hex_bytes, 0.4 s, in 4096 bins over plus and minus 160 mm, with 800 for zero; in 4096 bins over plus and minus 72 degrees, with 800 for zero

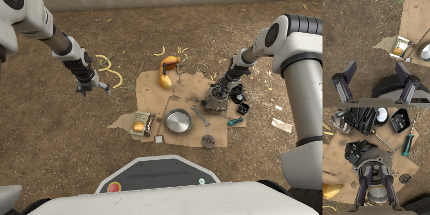R 334 747 516, 0 100 0, 41 0 -91, 23. L -288 629 422, 0 100 0, 100 0 8, 96. Camera 900, 0 87 49, 100 0 0

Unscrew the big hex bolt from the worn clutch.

8077BD8007F67F7C42CEC800800800800800800000
